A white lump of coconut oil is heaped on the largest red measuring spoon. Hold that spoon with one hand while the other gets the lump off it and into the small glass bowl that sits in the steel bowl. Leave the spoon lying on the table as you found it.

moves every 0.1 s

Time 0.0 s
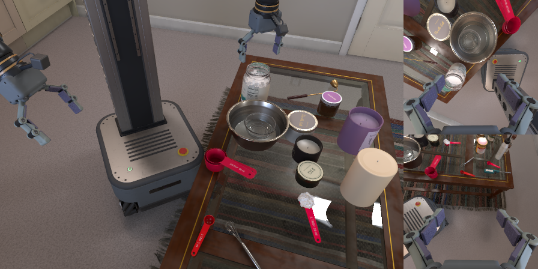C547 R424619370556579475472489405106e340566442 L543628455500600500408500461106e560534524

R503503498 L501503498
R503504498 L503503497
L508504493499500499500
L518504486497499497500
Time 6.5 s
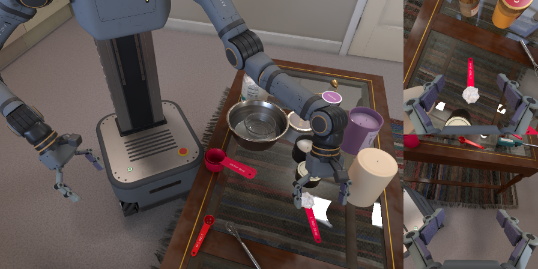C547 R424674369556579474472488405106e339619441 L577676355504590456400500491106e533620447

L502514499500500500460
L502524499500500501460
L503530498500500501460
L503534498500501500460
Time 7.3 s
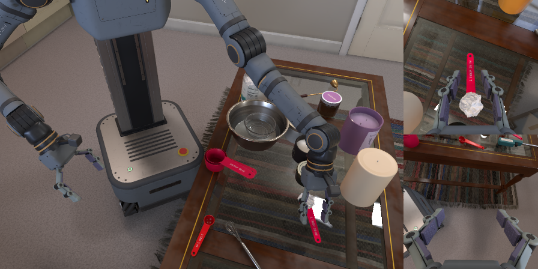C547 R424674369555579474472488405106e339619441 L577691355504590456400500491046e533615442

L503515497
hold
L504507496
hold
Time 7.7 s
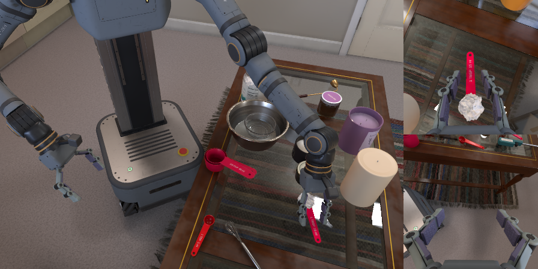C547 R424674369556579474472488405106e339619441 L577693355504590456400500491046e533613441

L504505497500500500463
hold
hold
hold
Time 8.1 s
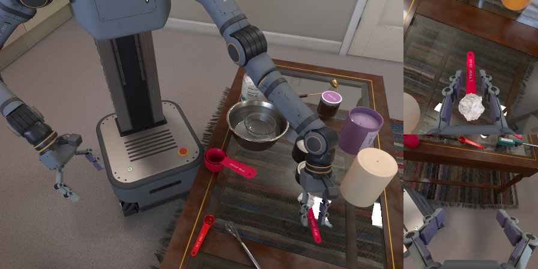C547 R424674369556579474472488405106e339619441 L577693355504590456400500491030e533613441

hold
hold
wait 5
L503504496
R503497499e492485496 L503499496e496504504
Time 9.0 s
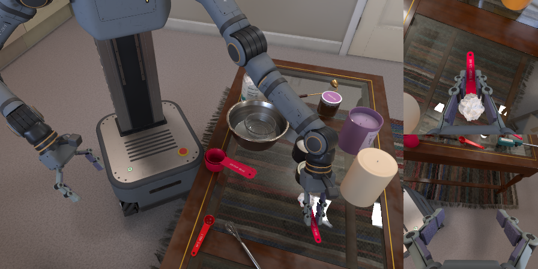C547 R424674369556579474472488405106e339619441 L577693355504590456400500491018e533613441

R503489499e492477496 L503491496e496495504
R503479499e491467494 L503481496e496488505
R503473499e489460492 L503475497e496485506
R503471499e488457491 L503473497e496485507
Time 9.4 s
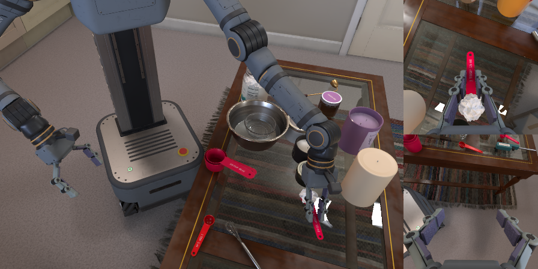C547 R424667369555579474472488405106e338612440 L577687355504590456400500491018e533608441

R503475499e491461494 L503476497e496483505
R503482499e497471501 L503483497e497477501
hold
hold
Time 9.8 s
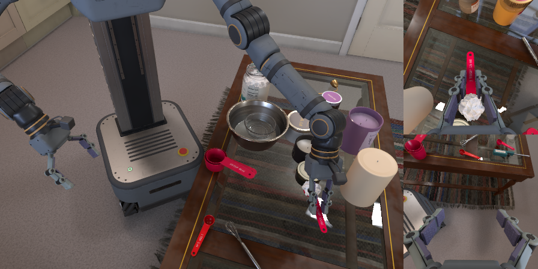C547 R424660369556579474473488405106e339604441 L577679356504590456400500491018e533599441

hold
hold
hold
L504503496
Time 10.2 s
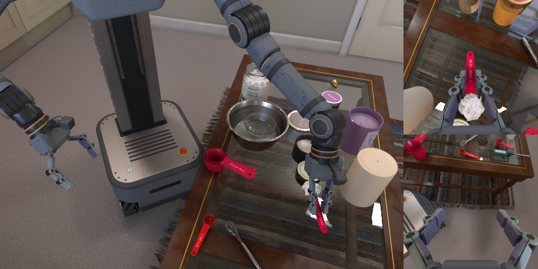C547 R424660369556579474472489405106e339604441 L577679355504590456400500491018e533599441

R507503495500498501500 L503498496
R512504491500495501500 L503490497
R522506485501491501500 L501477498499502500500
R531508482502487501500 L499464500498503501500
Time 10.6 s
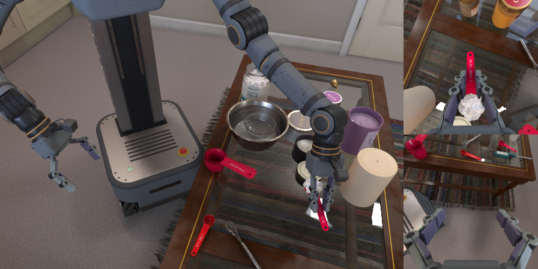C547 R427660367556580477477488403106e346612442 L577674355504590456400500491018e533603444

R542509481503483501500 L493452502497505501500
R549508482505480500460 L486447505496508501500
R553506486506479498460 L473452510495512501500
R554504490506478497460 L461462515495516501500
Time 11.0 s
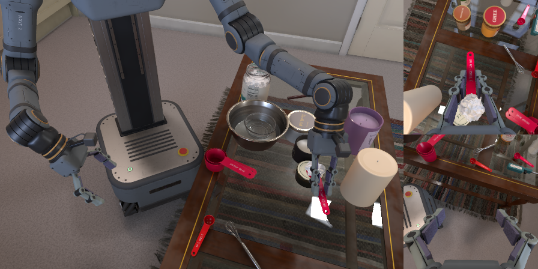C547 R443663361560580495500494400101e374627435 L573656357501587451400501499018e532611453

R553502494505479496460 L449479519495520501500
R553500496505479496460 L444491521494522502500
R552499497505479496465 L441500523494523503500
R552497499505479496500 L441502523494523503500
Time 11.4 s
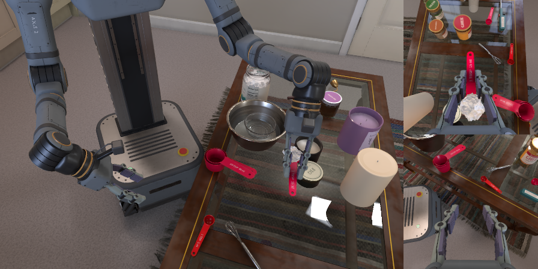C547 R461663359562576517526500403047e397627424 L554650365488584447403501523018e527620465

R551495501504479495500 L440503524495523503500
R550493502504479495500 L440504524495522503500
R549492503504478495500 L440509524496520504500
R548491504503478495500 L442515523496518504500
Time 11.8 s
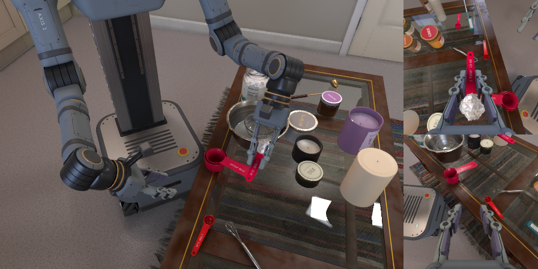C547 R479660360560571537551502414042e414620412 L533651373473580447412501547018e520626475

R546490506503479495500 L447520521498515503500
R543490507503479495500 L455522518498511502500
R539491506502481495500 L468520513499507501500
R534493504502483496500 L479516508500504501500
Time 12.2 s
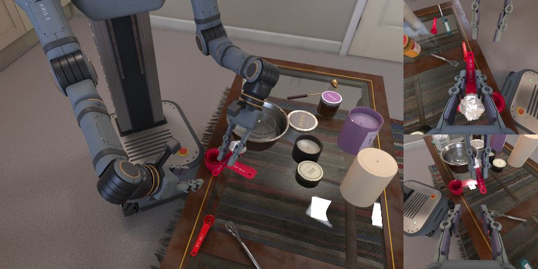C547 R494656363552566555572501430042e427606401 L516657380464578449419501559018e509630482

R527496502501488497500 L490510504
R519498501500492498500
R511501499
hold
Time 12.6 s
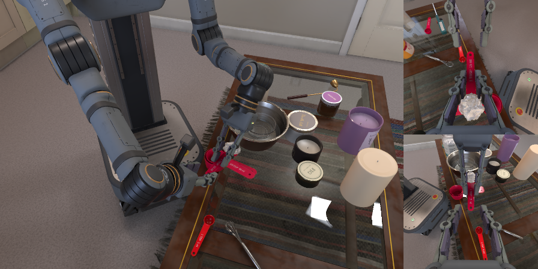C547 R500654365547564561579499439042e434593393 L513659381462578450420500560018e506630482

hold
R503503496
hold
hold
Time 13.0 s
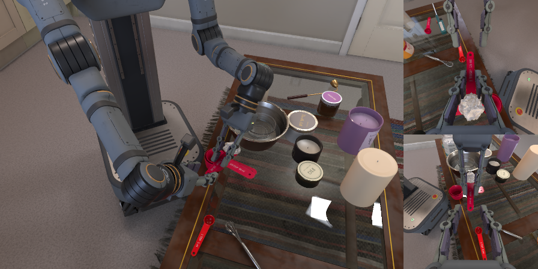C547 R501654365547564561580499439042e434593393 L513659381462578450420500560018e506630482

hold
hold
hold
L502504499
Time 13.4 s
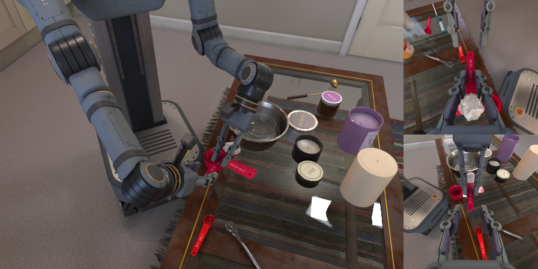C547 R501654365547564561580499439042e434593393 L513659381462578450420500560018e506630482

hold
hold
hold
R502506500501500500500 L498500500
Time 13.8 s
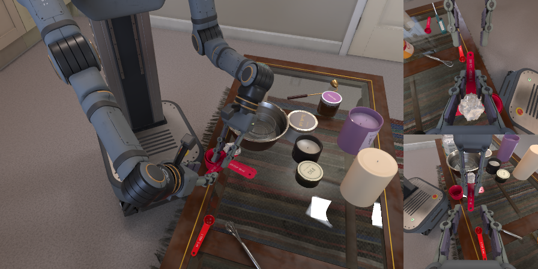C547 R501654365547564561580499439042e434593393 L513660381462578450420500560018e506630482

R502508504 L494499500
R501511508502499500500 L491498500
R500512510 L489497501
R500512510502499501500 L490497501
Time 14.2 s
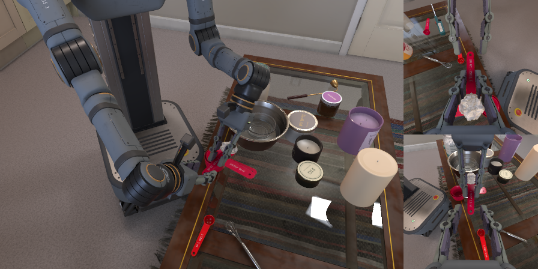C547 R500656368547563562580500440042e433597396 L511659381462578450420500560018e503630482

R501511508 L491498500
R501509506502500500500 L493499500
R501508504 L495499500
L497500500
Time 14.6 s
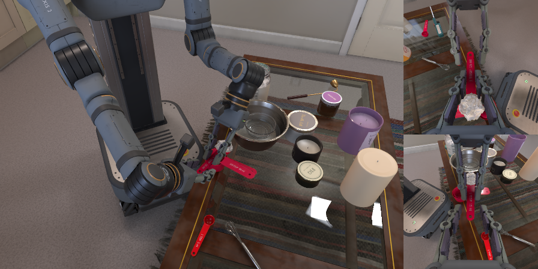C547 R500659371547562563580501440042e432601399 L507658381462578450420500560018e500631482

R502504500
hold
R503503498500500500466
hold
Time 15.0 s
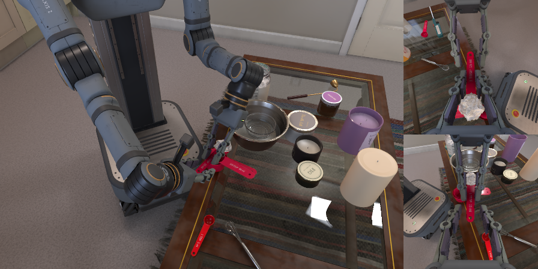C547 R500659371547562563580501440042e432601399 L507657381462578450420500560018e499631482

hold
hold
hold
hold
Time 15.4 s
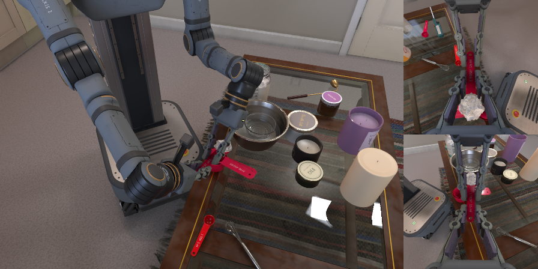C547 R500659371547562563580501440017e432601399 L507657381463578450420500560018e499631482

hold
hold
L501502500500501500540
L501502500500501500540
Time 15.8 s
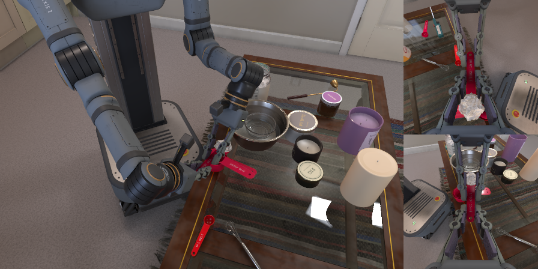C547 R500659371547562563580501440016e432601399 L507657381463578450420500560018e499631482

L501502500500500500540
R502503498 L501502500500500501540
L501502500500500501530
hold
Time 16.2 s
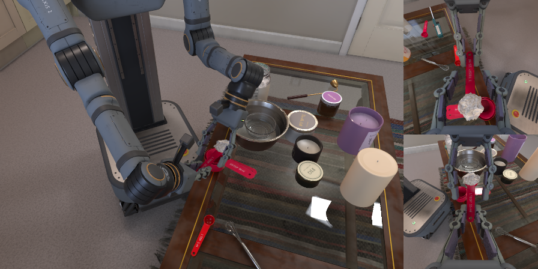C547 R500659371547562563580501440016e432601399 L507657381462578450420500560063e499631482

hold
hold
hold
hold
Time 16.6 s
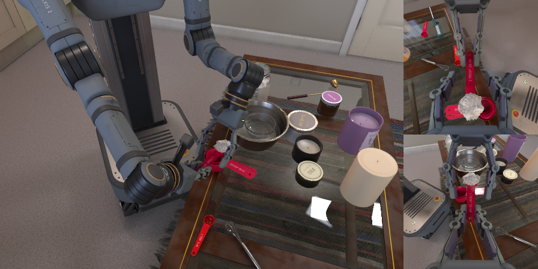C547 R500659371547562563580501440016e432601399 L507657381462578450420500561066e500631482

L502499501501500499500
L505495504502500498500
L510490511504500497500
L517486519507500495500
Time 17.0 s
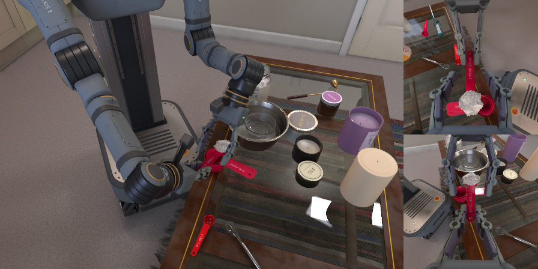C547 R500659371547562563580501440016e432601399 L507656382463579451420500560066e500631482

L521490525510500493500
L522498526511500492500
L518507521511500493500
L511512513508501494500
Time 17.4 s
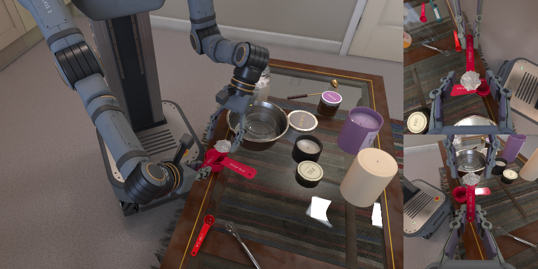C547 R500659371547562563580501440016e432601399 L515653392471587461420500560066e505630484

L505512505505501497500
hold
L502504500501500499500
L501502500
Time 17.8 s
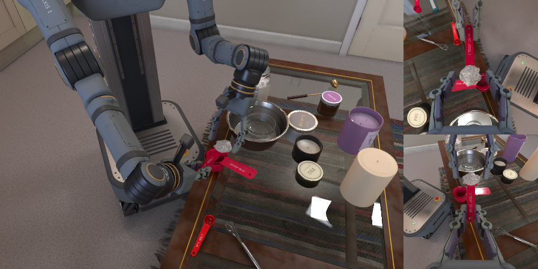C547 R500659371547562563580501440016e432601399 L516656393473590465421500561066e504630484

L501502500
hold
L502502499500500500472
L502503499
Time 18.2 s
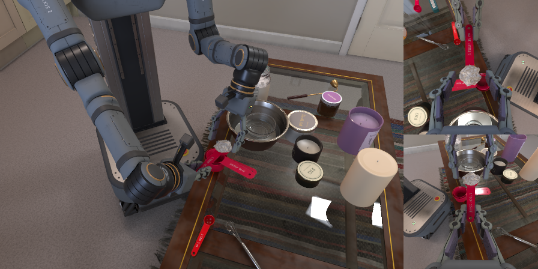C547 R500659371547562563580501440016e432601399 L516656393474590465420500561065e504630484

L503503499
hold
hold
hold
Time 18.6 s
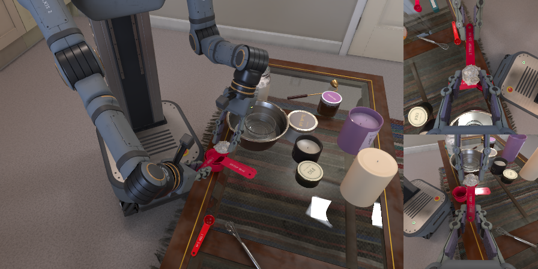C547 R500659371547562563580501440016e432601399 L516656393474590465420500561039e504630484

hold
hold
L501501500
L501498500
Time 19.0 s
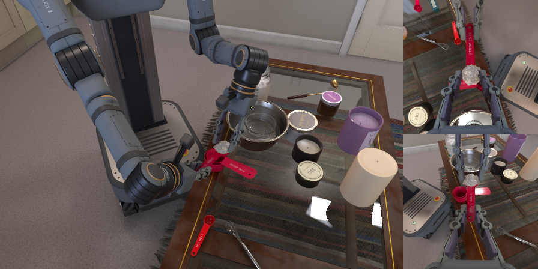C547 R500659371547562563580501440016e432601399 L516656393474590465420500561039e504630484

L501494500
L502490500
L502487500
L502486500
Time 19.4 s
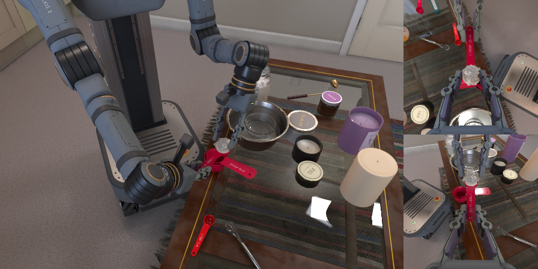C547 R500659371547562563580501440016e432601399 L516653393474590465420500560038e505630483

L502489500
L502494500
hold
hold
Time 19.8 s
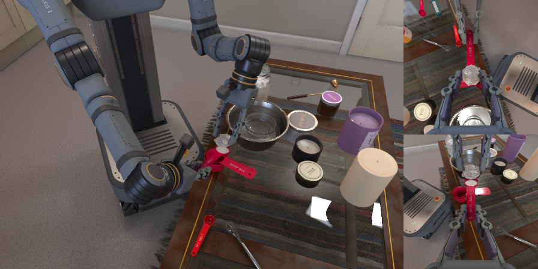C547 R500659371547562563580501440016e432601399 L516649393474590465420500561038e506630482

hold
L505502505
L510501511501501500500
L519502523501504500500
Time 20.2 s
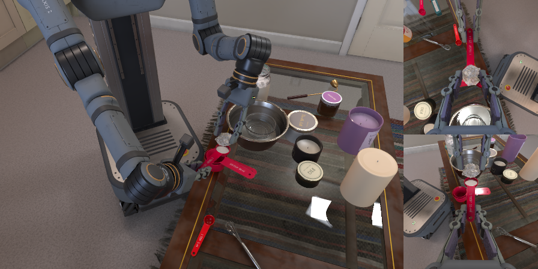C547 R499659371547562563580501440016e432601399 L517649395474590466421500561038e508630484

L527503534502508499500
L533505545503513498500
L536507551505518496500
L536509551505521495500
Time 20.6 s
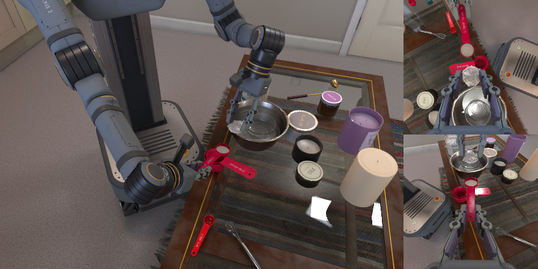C547 R500659371547562563580501440016e432601399 L527650409472592472429500571038e528623499

L535511549505522495500
L534512547505522494500
L533514546505522494500
L532517544504522493500
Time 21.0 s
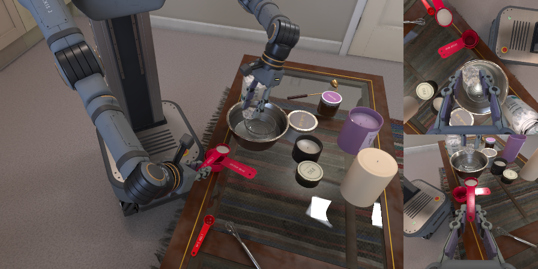C547 R500659371547562563580501440016e432601399 L539653426474595485451500587038e547605514

L531522543504522494500
L527529537503519494500
L523534530502516495500
L515532519501510496500
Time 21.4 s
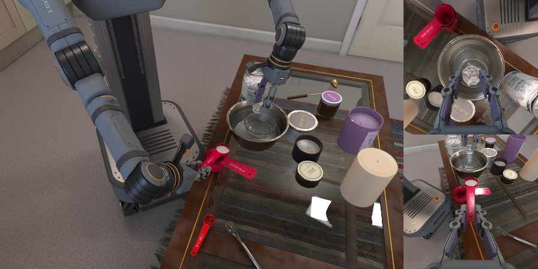C547 R500659371547562563580501440016e432601399 L548662440478597494473500596038e554591521

L509526509501505498500
L504516502501502499500
hold
hold
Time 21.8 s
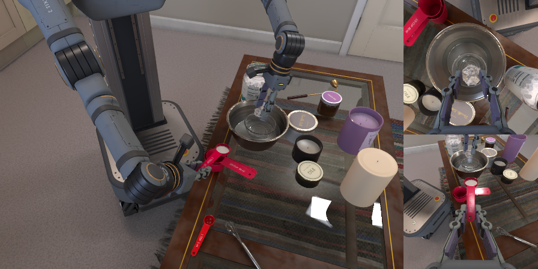C547 R499659371547562563580501440016e432601399 L550668443479598496478499598038e551595522

hold
hold
hold
hold
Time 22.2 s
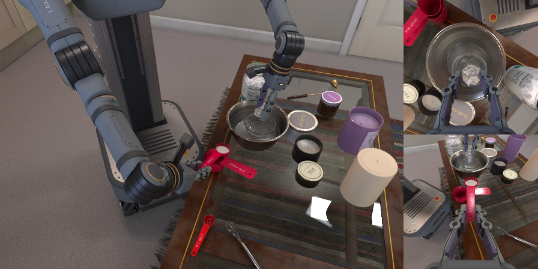C547 R500659371547562563580501440016e432601399 L550668443479598496478499598038e551596522

hold
hold
L501509497
L501517496
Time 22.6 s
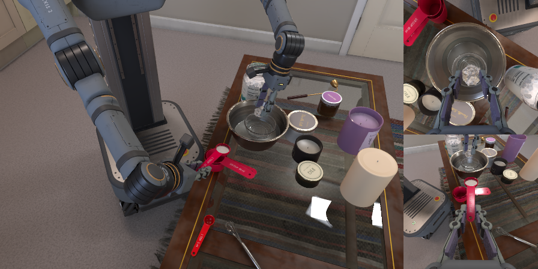C547 R500659371547562563580501440016e432601399 L550669443480598496478499598038e550596522

L501529496499500500500
L501538497
L501540497
L500537498
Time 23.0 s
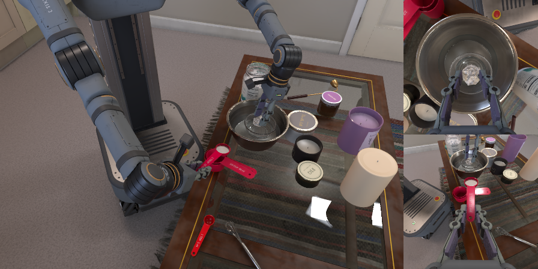C547 R500659371547562563580501440016e432601399 L550680442479598495478500598038e541608519

L501528498
L500522499
L501516499
L501514499500500500511
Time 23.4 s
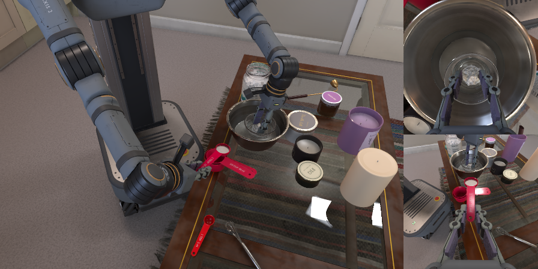C547 R500659371547562563580501440016e432601399 L550688441479598495478500598038e535614517

hold
L501506499
L501503500
hold
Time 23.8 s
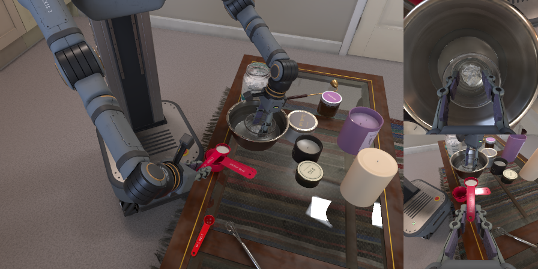C547 R500659371547562563580501440016e432601399 L550689441479598495478500598049e534615516

hold
hold
hold
hold
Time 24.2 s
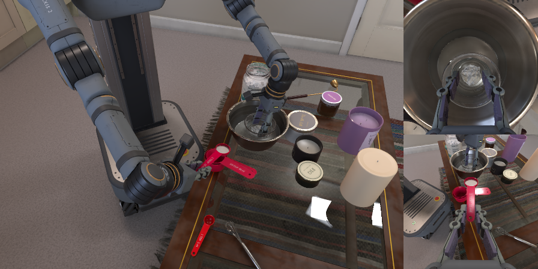C547 R500659371547562563580501440016e432601399 L550689441479598495478500598049e534615516

hold
L501502500
hold
hold
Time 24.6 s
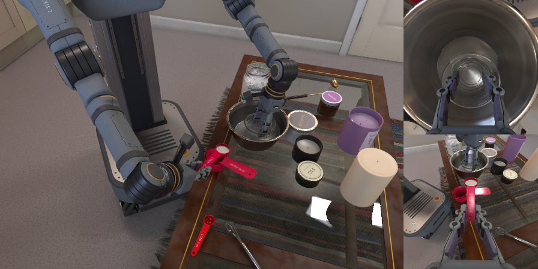C547 R500659371547562563580501440016e432601399 L550689442479598495478500598049e534615516

hold
hold
hold
hold
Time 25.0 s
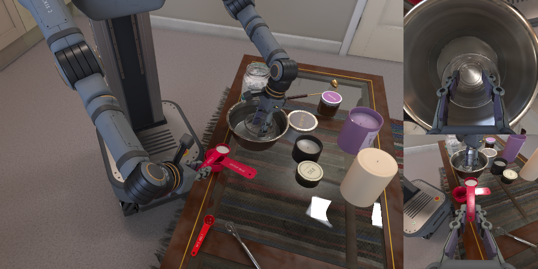C547 R500659371547562563580501440016e432601399 L550689442479598495478500598049e534615516

hold
hold
hold
L501499500
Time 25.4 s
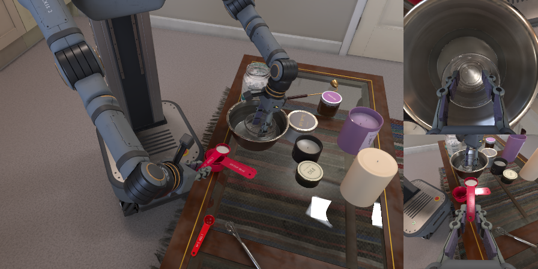C547 R500659371547562563580501440016e432601399 L550689442479598495478500598049e534615516

L501496500
L501493500
L501492499
L502492499
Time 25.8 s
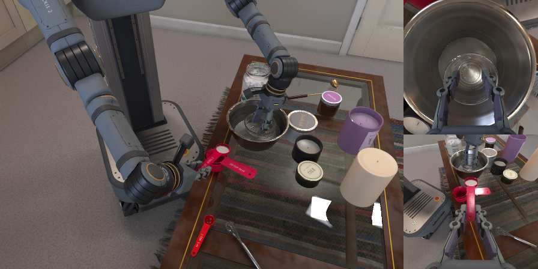C547 R500659371547562563580501440016e432601399 L550687442480598495478500598049e536613517

L501491499
L501487499
L501483500500499500500
L501482499
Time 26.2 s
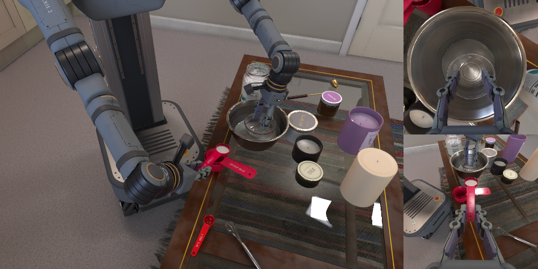C547 R500659371547562563580501440016e432601399 L550683441480598495478500598049e539610519

L502484499
L502491499
L501497499
hold
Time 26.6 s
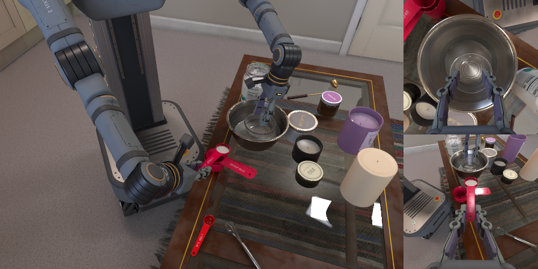C547 R500659371547562563580501440016e432601399 L550677442480598495477500597049e543606520

L501502499
hold
hold
hold
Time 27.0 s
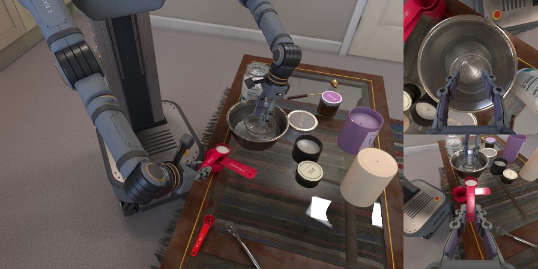C547 R500659371547562563580501440016e432601399 L550677442480598495477500597049e543606520

hold
hold
hold
hold
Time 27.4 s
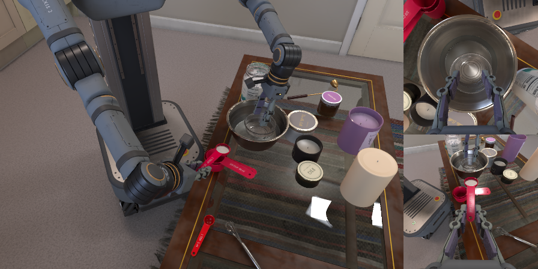C547 R500659371547562563580501440016e432601399 L550677442480598495477500597049e543606520

hold
hold
hold
hold
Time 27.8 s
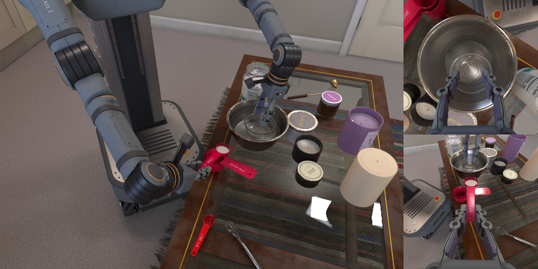C547 R500659371547562563580501440016e432601399 L550677442480598495477500597049e543606520

hold
hold
hold
hold
